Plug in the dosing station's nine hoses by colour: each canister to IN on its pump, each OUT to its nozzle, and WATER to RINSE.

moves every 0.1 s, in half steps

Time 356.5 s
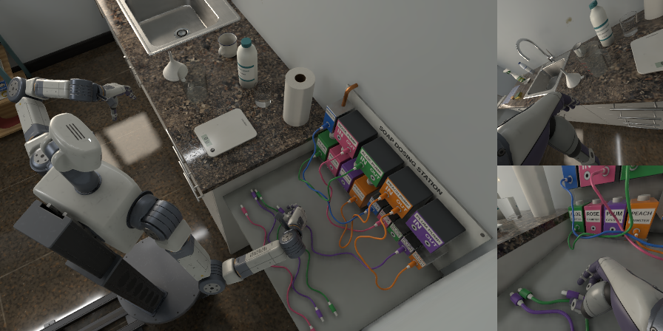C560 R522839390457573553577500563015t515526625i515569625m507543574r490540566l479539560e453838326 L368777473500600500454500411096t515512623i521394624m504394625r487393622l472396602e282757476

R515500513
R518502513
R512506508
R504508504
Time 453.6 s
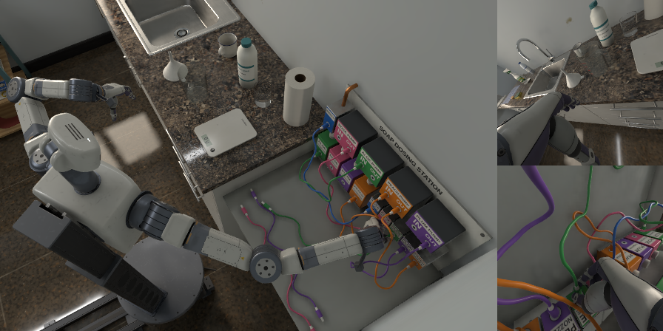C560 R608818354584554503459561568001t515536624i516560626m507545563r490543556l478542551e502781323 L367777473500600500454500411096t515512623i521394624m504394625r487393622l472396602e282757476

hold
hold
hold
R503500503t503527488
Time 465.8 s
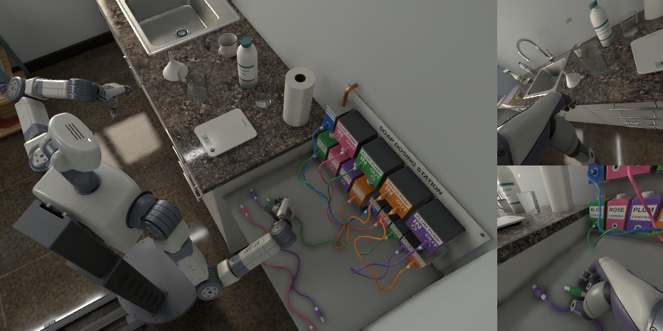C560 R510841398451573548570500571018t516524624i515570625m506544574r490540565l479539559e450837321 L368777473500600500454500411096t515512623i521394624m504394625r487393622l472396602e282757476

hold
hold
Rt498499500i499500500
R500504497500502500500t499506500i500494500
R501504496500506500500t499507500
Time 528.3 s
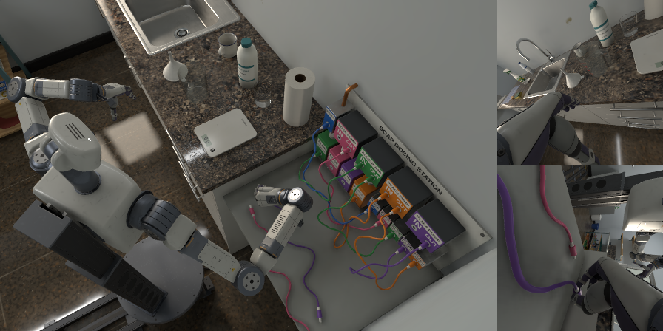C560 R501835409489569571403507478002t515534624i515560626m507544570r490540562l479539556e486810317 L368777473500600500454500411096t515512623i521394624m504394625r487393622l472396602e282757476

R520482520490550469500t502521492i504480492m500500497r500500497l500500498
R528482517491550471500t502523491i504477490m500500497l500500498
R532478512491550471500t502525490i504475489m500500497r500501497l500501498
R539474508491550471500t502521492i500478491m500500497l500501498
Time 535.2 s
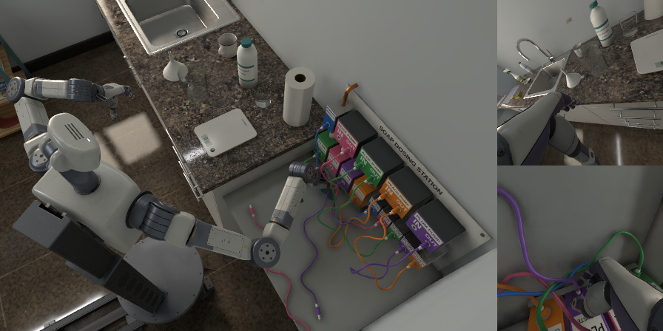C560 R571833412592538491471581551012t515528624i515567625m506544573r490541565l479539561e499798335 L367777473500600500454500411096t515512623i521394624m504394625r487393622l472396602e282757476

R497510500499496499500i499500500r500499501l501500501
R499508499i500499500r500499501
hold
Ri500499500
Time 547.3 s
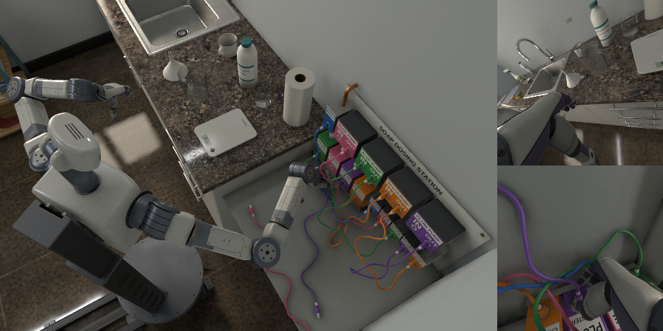C560 R572833413592537492472581551018t515524624i515571625m506543571r490540565l478540557e499798335 L367777473500600500454500411096t515512623i521394624m504394625r487393622l472396602e282757476

hold
R492494500m500500502l501500502
R473480503503500503500t500501500i500499500m500500502
R456460498507502507500i500498500
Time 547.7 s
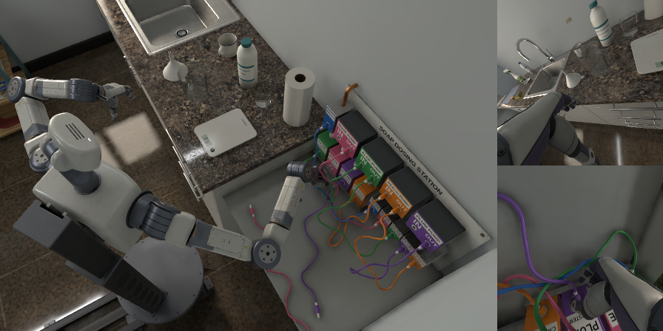C560 R568831413592539493470580552018t515525624i515574625m506543574r490540566l479540559e499797334 L368777473500600500454500411096t515512623i521394624m504394625r487393622l472396602e282757476

R447442487512504511500i500497500
R441432479516504512500i500496500
R438426479518502513500i500496500l500499501
R434432478516502512500
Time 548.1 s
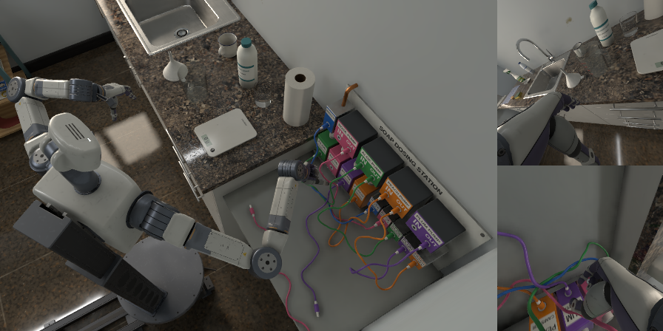C560 R556817410588547496465571561016t515525624i515570625m506543574r490540566l479539560e500789325 L368777473500600500454500411096t515512623i521394624m504394625r487393622l472396602e282757476

R426444474513502509500i500498500e497444444
R420460469510506504500e489468447
R417470464509516502500e482504460
R431474451513530501500i500499500
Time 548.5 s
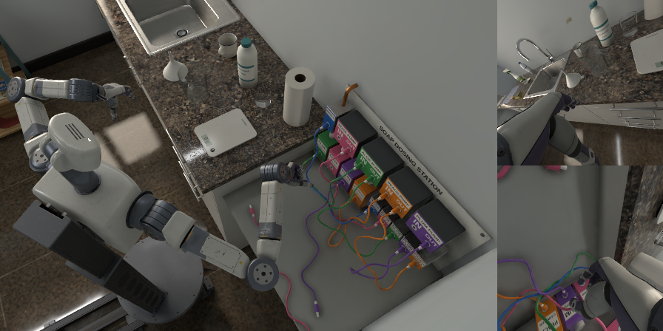C560 R540809404587549493468565569016t515525624i515569625m506543574r490540566l478539560e498782315 L368777473500600500454500411096t515512623i521394624m504394625r487393622l472396602e282757476

R450476436517544499500
R474484424518554495500
R495490418518556495500
R511496413518556492500
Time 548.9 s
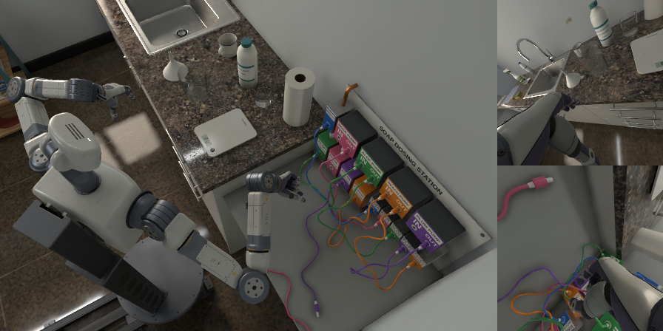C560 R535806387581549470497556583016t515525624i515569625m506543574r490540566l478539560e490795310 L368777473500600500454500411096t515512623i521394624m504394625r487393622l472396602e282757476

R522502410516558491500
R526506411516556491500
R530510409515554492500
R529512411514552491500
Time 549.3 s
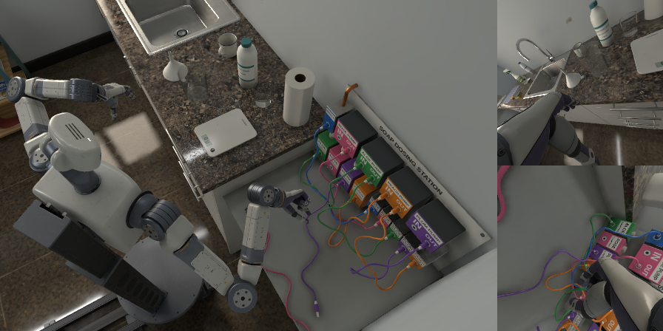C560 R539808368568550446532545583016t515525624i515569625m506543574r490540566l478539560e481806306 L368777473500600500454500411096t515512623i521394624m504394625r487393622l472396602e282757476

R530514409512552489500
R529516411513550488500
R527518409513550488500
R525520409512548489500
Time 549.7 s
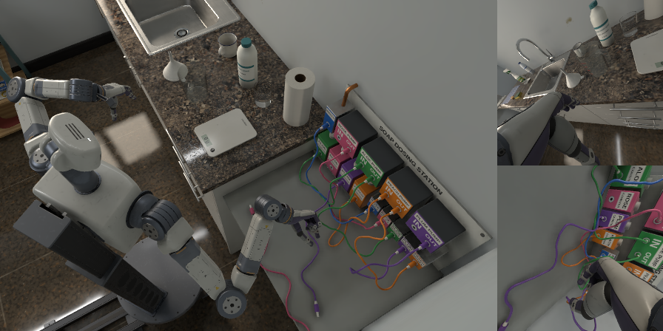C560 R544811349550551430563534570016t515525624i515569625m506543574r490540566l478539560e473813303 L368777473500600500454500411096t515512623i521394624m504394625r487393622l472396602e282757476

R523522408512550489500
R522524410513548488500
R520526408513548488500
R519528410512548487500
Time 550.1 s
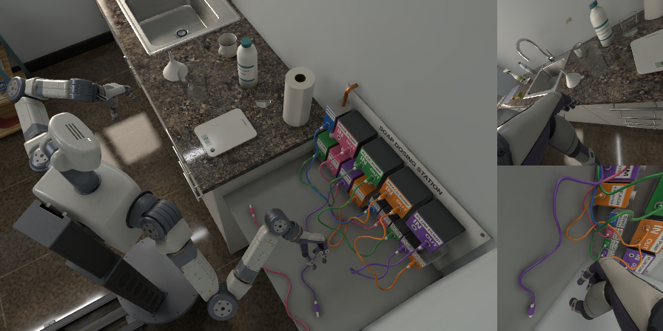C560 R547816330529555422586522547016t515525624i515569625m506543574r490540566l478539560e465818302 L368777473500600500454500411096t515512623i521394624m504394625r487393622l472396602e282757476

R516530410512548487500
R513530410513546485500e473520500
R509532409513544485500e473520500
R503534409512542484500e469520502
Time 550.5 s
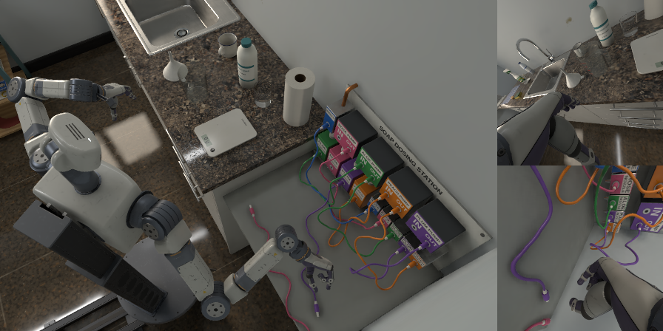C560 R548823311508561421598510518016t515525624i515569625m506543574r490540566l478539560e460823303 L368777473500600500454500411096t515512623i521394624m504394625r487393622l472396602e282757476

R498536412510538482500e463520502
R496544429508528485500
R496554456504514490500
R498548482501506496500
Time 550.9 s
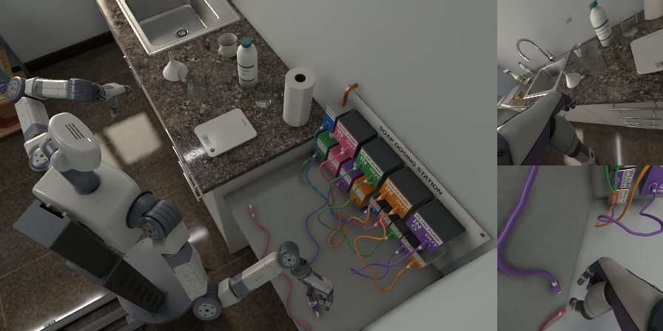C560 R547832299501564423600500501016t515525624i515569625m506543574r490540566l478539560e452827304 L368777473500600500454500411096t515512623i521394624m504394625r487393622l472396602e282757476

R498526496
hold
hold
hold
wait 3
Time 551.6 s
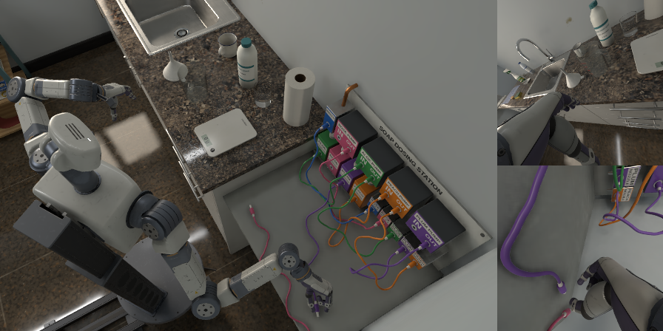C560 R547834298501564423600500501016t515525624i515569625m506543574r490540566l478539560e451828304 L368777473500600500454500411096t515512623i521394624m504394625r487393622l472396602e282757476

R492514515506492500500
R487528526508484500500
R487534523507486501500
R494528513
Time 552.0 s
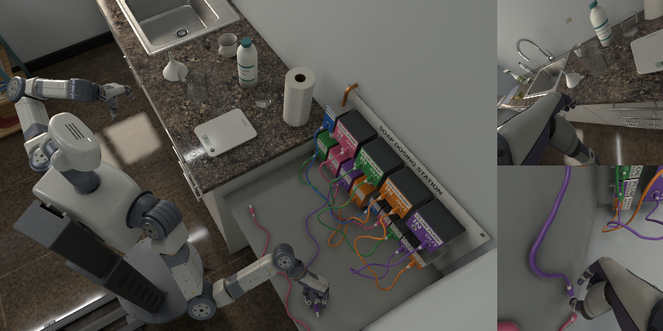C560 R545838302506567426600500507016t515525624i515569625m506543574r490540566l478539560e447829304 L368777473500600500454500411096t515512623i521394624m504394625r487393622l472396602e282757476

R499522504
R500514500
R500508500
R500502500
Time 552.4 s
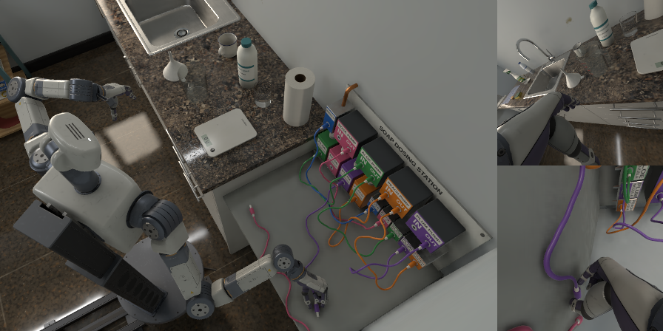C560 R545842303506567426600500509016t515525624i515569625m506543574r490540566l478539560e445830305 L368777473500600500454500411096t515512623i521394624m504394625r487393622l472396602e282757476

hold
hold
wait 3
Re498510511
Re494526540
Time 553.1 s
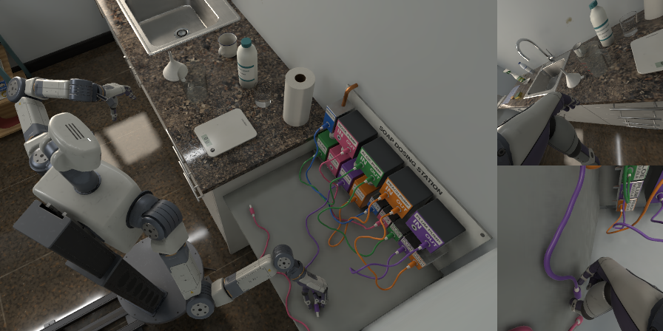C560 R545842303506568427600500509016t515525624i515569625m506543574r490540566l478539560e445831306 L368777473500600500454500411096t515512623i521394624m504394625r487393622l472396602e282757476

Re492540566
Re493542577
Re495538581
Re498532584
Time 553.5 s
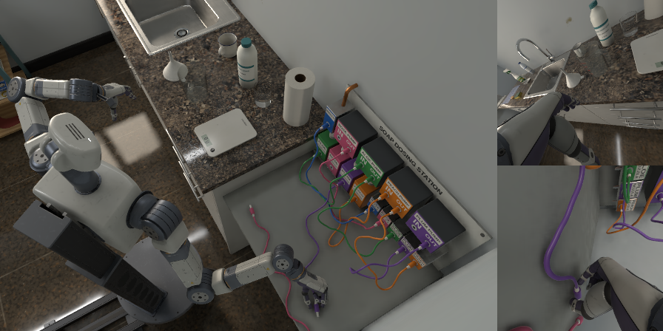C560 R545842303506568427600500509016t515525624i515569625m506543574r490540566l478539560e444839320 L368777473500600500454500411096t515512623i521394624m504394625r487393622l472396602e282757476

Re499526585
Re501516565
hold
hold
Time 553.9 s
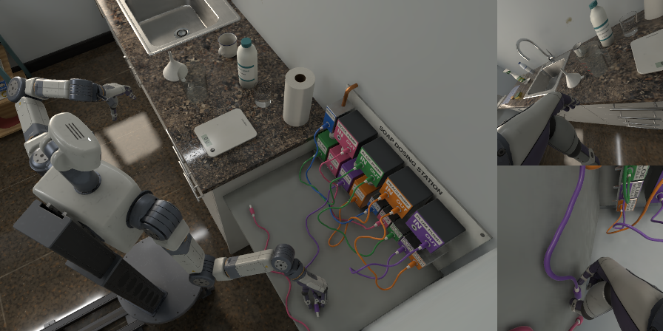C560 R545842303506568427600500509016t515525624i515569625m506543574r490540566l478539560e445842333 L368777473500600500454500411096t515512623i521394624m504394625r487393622l472396602e282757476

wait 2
R500500500t500501500i500499500
R499502501t500505500i500495500
hold
R499502501t500505500i500495500
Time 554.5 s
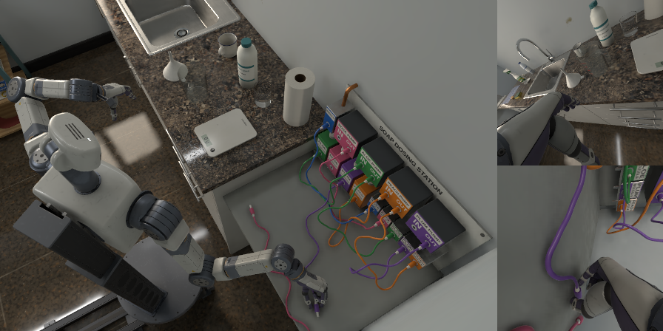C560 R545842303506567426600500509011t514528625i515566626m506543574r490540566l478539560e444842333 L368777473500600500454500411096t515512623i521394624m504394625r487393622l472396602e282757476

Rt501505500i501495500
Rt501505500i501494500
Rt501505500i501494500
Rt500505500i501493500
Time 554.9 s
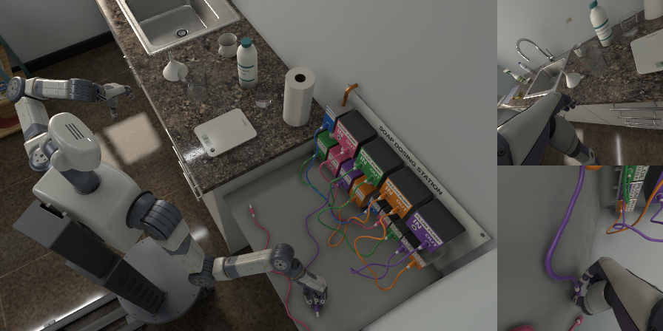C560 R545842303507567426600500509004t515533625i515562626m506543574r490540566l478539560e444842333 L368777473500600500454500411096t515512623i521394624m504394625r487393622l472396602e282757476

Rt501504499i501494498
Rt501513495i502485494m500500498r500500498l501501498
R500500500t502522491i504476490m500500497r500500497l501500497
R500478500499498501500t503526489i505475489
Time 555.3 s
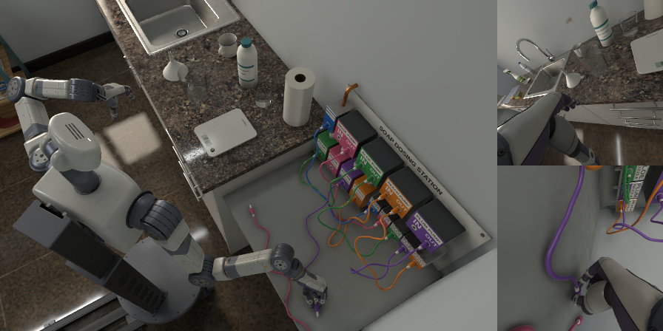C560 R545842303506567426600500509002t515534624i516560625m506543573r490540565l479539559e444842333 L368777473500600500454500411096t515512623i521394624m504394625r487393622l472396602e282757476

R501452499496494502500i505475489m500500497r500500497l501500497
R503436497490478505500t502518493i503482493m500500497r500500497
R503436497484460509500t501511496i502489496m500500497l501501497
R505440497478450513500m500500497r500500497
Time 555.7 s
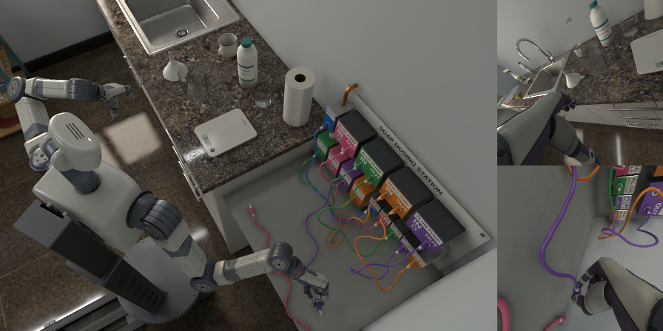C560 R546831303515563424597505523002t515535624i516560625m506544569r490540561l479539555e447840326 L368777473500600500454500411096t515512623i521394624m504394625r487393622l472396602e282757476

R508444500477448511500t501513496i502487496m500500497l500500498
R512444505478448513500t502516495i503484495m500500497r500501497l500500498
R515440508478448513500t502518494i503482493m500500497
R518438510478448513500t502520493i503479492m500500497r500501498l500501498
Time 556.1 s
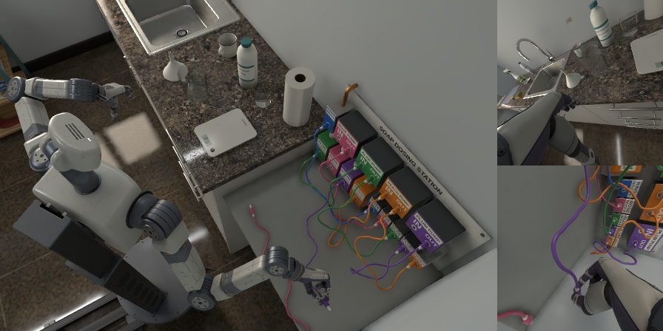C560 R549819303538553424582519554002t515535624i516560626m507544566r490541558l479540553e448833310 L368777473500600500454500411096t515512623i521394624m504394625r487393622l472396602e282757476

R519438515478446513500t503522491i504477490r500501498
R522438517478448513500t503525490i505475489m500501498l500501499
R528436520477448511500r500501499l500501499
R531436522477448511500t502521492i504478491r499502499
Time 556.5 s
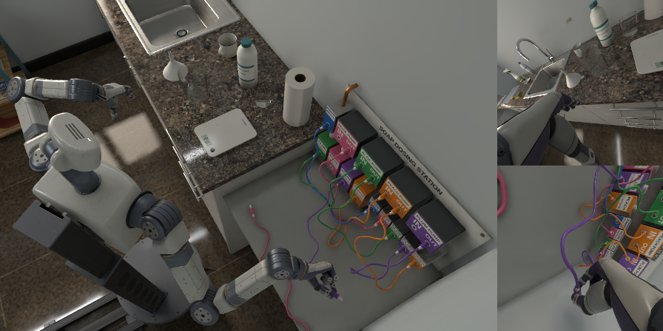C560 R554806307560545434555536575002t515535624i516560626m507545563r490542556l478541551e454822298 L368777473500600500454500411096t515512623i521394624m504394625r487393622l472396602e282757476

R535434526477446514500t501514496i503485495l500501499
R540436528477446514500t501511497i502488496
R544438529478446513500
R547444531478448513500
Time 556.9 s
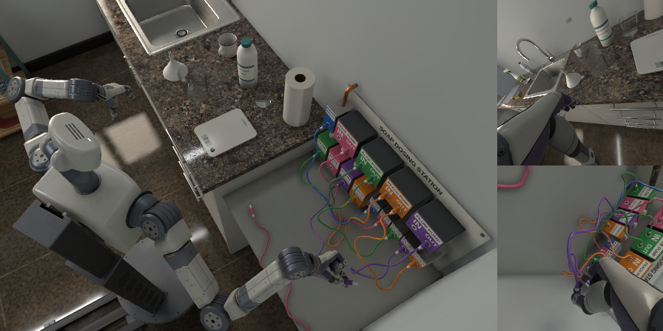C560 R563792313578543453520553582003t516535624i516560626m507545563r490543556l478542550e466807292 L368777473500600500454500411096t515512623i521394624m504394625r487393622l472396602e282757476

R552446535478448513500t500511496
R553456537477448511500
R556462537477446511500
R560472538477448511500
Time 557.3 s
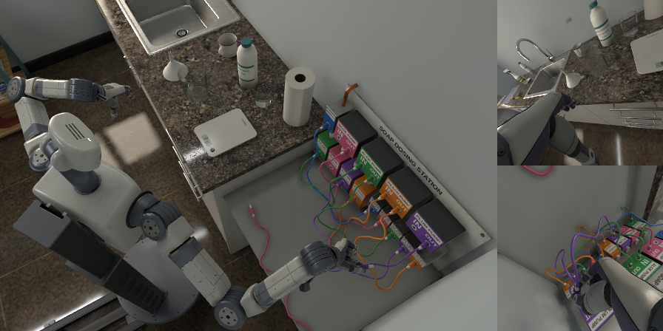C560 R574783321587544477486566574003t516535624i515560626m507545563r490543556l478542550e479792294 L368777473500600500454500411096t515512623i521394624m504394625r487393622l472396602e282757476

R565482542479452511500
R575496548485470508500
R580506555492486503500
R583514561t500513496i503485495l500500501
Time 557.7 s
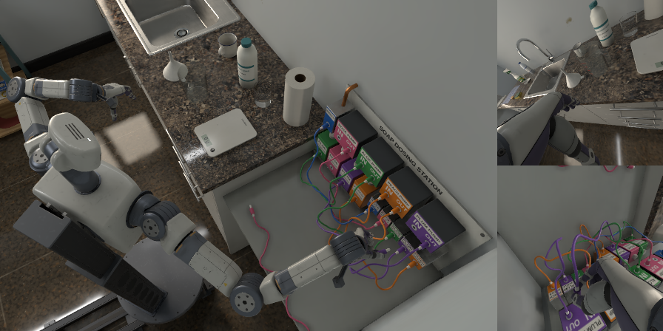C560 R589782331587548493466572561003t516535624i515560626m507545563r490543556l478542550e491778301 L368777473500600500454500411096t515512623i521394624m504394625r487393622l472396602e282757476

R580522563t500516494i503482493
R576524562t500518493i503480492
R571524558t501521492i504478490
R558518549t502523491i505475489
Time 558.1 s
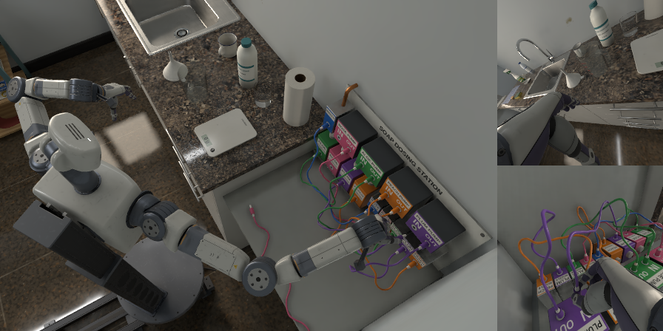C560 R605786343587548493465572560002t516535624i517560626m507545563r489543556l478542551e499764311 L368777473500600500454500411096t515512623i521394624m504394625r487393622l472396602e282757476

R543514536t502524490i504474488l501500500
R524508521
Rt503521492i503478491
Rt502514496i502485495
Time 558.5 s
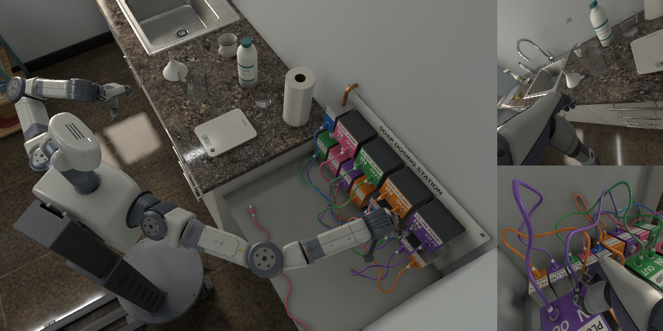C560 R611788348588548493466572560002t514535624i516559625m507545563r489543555l478542551e502757318 L368777473500600500454500411096t515512623i521394624m504394625r487393622l472396602e282757476

Rt502511497i502488496
hold
hold
hold
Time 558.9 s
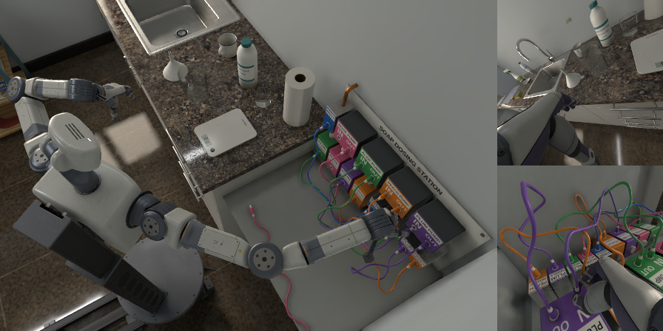C560 R611788348588548493466572561003t515534624i516560626m507545563r489543555l478542551e502757318 L368777473500600500454500411096t515512623i521394624m504394625r487393622l472396602e282757476

R503502500
R504504498
R507504501
R507502504
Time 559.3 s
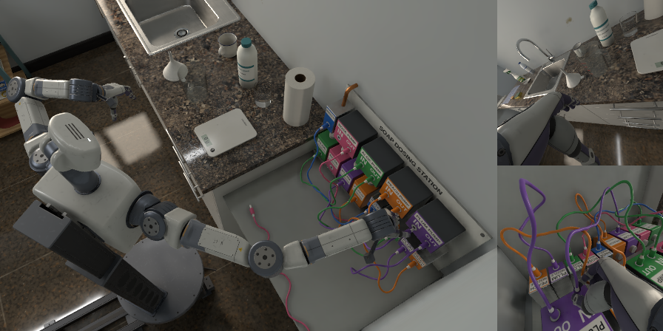C560 R612788348588548493466572561003t515534624i516560626m507545563r489543556l478542551e502757319 L368777473500600500454500411096t515512623i521394624m504394625r487393622l472396602e282757476

R510500507
R510500507
hold
Rt501515495i502485494
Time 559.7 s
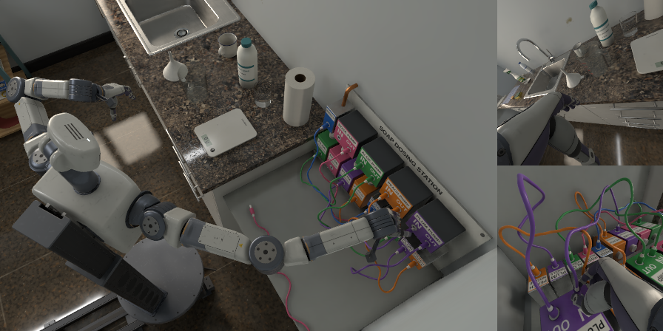C560 R612788348587548493466572561003t516534624i516560626m507545563r489543556l478542551e503755321 L367777473500600500454500411096t515512623i521394624m504394625r487393622l472396602e282757476

Rt501517494i503482493
Rt501520493i503480492
Rt502522492i504478491
Rt502524490i504475489
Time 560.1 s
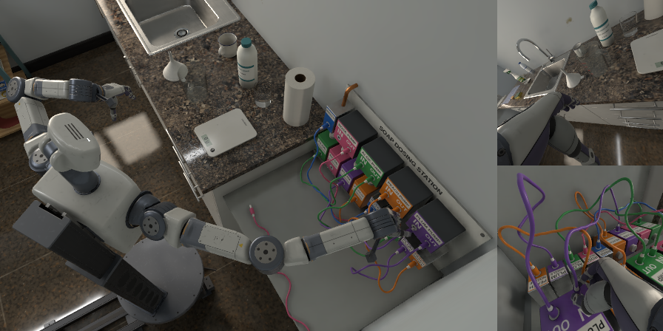C560 R613788349588548493466572561002t516535624i521559626m507545563r489543556l478542551e503755321 L367777473500600500454500411096t515512623i521394624m504394625r487393622l472396602e282757476

Rt502525490i503474489
hold
Ri502474488
hold
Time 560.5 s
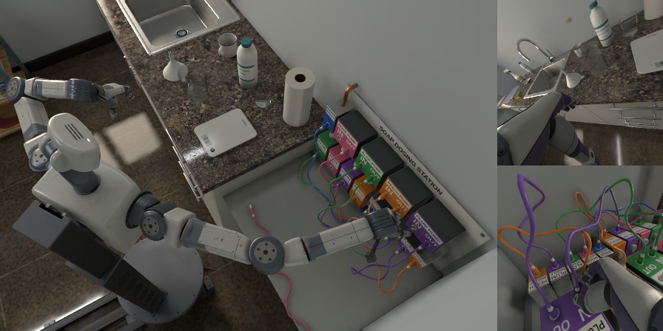C560 R612788348587548493466572561002t515535624i516560626m507545563r489543556l478542551e503755321 L367777473500600500454500411096t515512623i521394624m504394625r487393622l472396602e282757476

Rt504526489i505472487
R509500505t504527488
R512500508i505472487
R518500510
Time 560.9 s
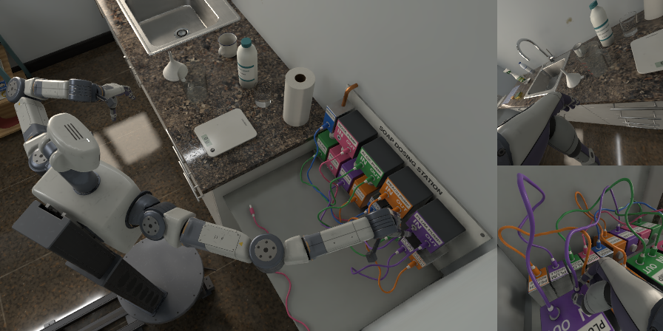C560 R613788348587548493465572561001t516536624i516560626m507545563r489543556l478542551e503754322 L367777472500600500454500411096t515512623i521394624m504394625r487393622l472396602e282757476

R519500512
R519502512
R515504508
R510502507
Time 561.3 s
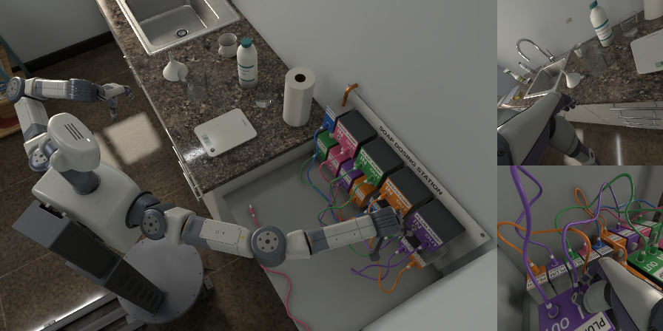C560 R615788349587548493465572561001t520536624i516560626m507545563r489543556l478542551e505753326 L367777473500600500454500411096t515512623i521394624m504394625r487393622l472396602e282757476

hold
hold
hold
hold
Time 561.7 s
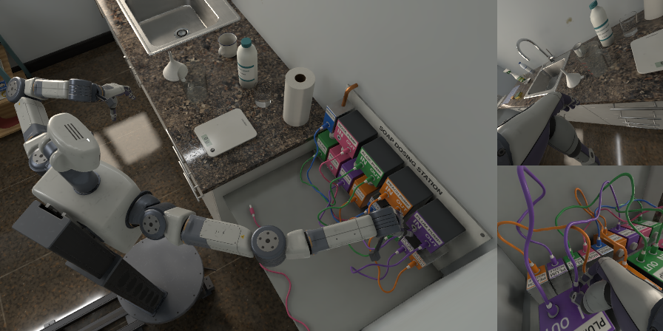C560 R615788349587548493465572560001t520536624i516560626m507545563r489543556l478542551e505752327 L367777473500600500454500411096t515512623i521394624m504394625r487393622l472396602e282757476

hold
hold
hold
hold
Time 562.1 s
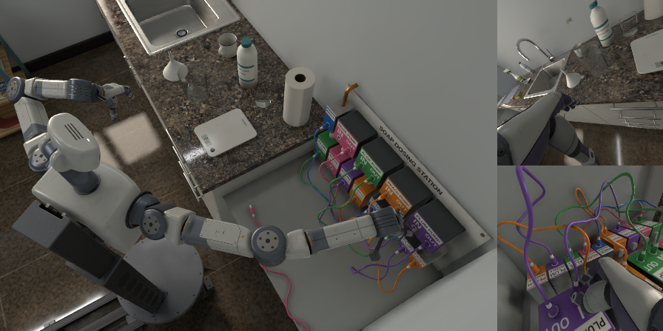C560 R615788349587548493465572560001t521536624i516560626m507545563r489543556l478542551e505752327 L367777473500600500454500411096t515512623i521394624m504394625r487393622l472396602e282757476

hold
hold
hold
hold
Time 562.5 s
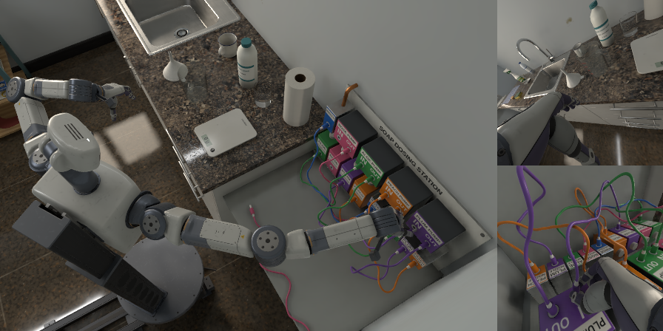C560 R615788349587548493466572560001t521536624i516560626m507545563r489543556l478542551e505752327 L367777473500600500454500411096t515512623i521394624m504394625r487393622l472396602e282757476

hold
hold
hold
hold
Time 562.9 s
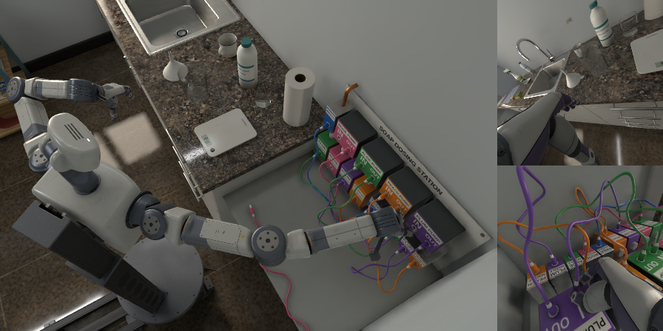C560 R615788349587548493466572560001t522536624i516560626m507545563r489543556l478542551e505752327 L367777473500600500454500411096t515512623i521394624m504394625r487393622l472396602e282757476

hold
hold
hold
hold
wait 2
